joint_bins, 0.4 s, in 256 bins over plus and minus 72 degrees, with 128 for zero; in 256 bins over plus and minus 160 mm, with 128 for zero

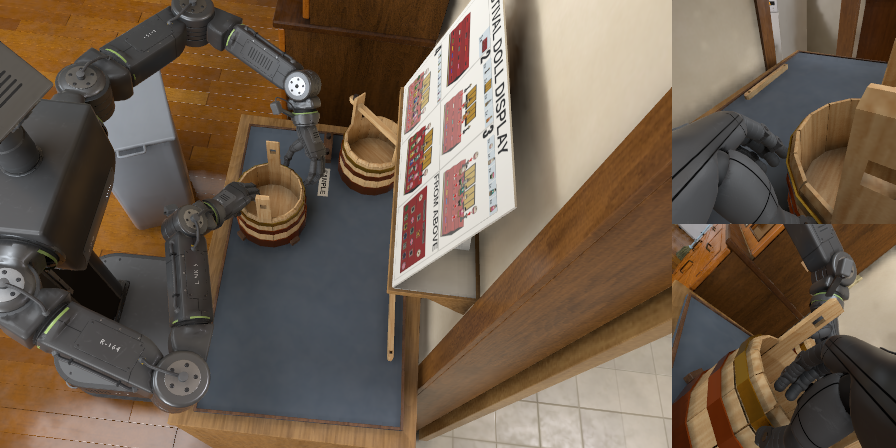R joints 72 24 -91 129 22 -59 55, 382 115 129, 28 27 -92, 44 82 37, 33, tips 13 16 105, 18 62 105, 3 62 105, -10 62 103, -23 64 92. L joints 81 65 -90 95 125 -54 -13, 492 217 123, -38 -40 -83, -78 63 5, 55, tips 12 -6 104, 17 -74 106, 4 -74 105, -11 -74 102, -23 -74 92. Torso joints 618. Base. Camera 571 -463 1183, 2 46 -89, 99 8 6

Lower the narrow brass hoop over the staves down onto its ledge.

129 129 129 130 129 128 128 128 128 123 128 128 132 128 128 132 128 128 132 128 128 132 128 128 126 129 121 130 124 124 199 128 132 128 128 124 128 128 124 128 128 125 128 127 125 126 128 128 128 128
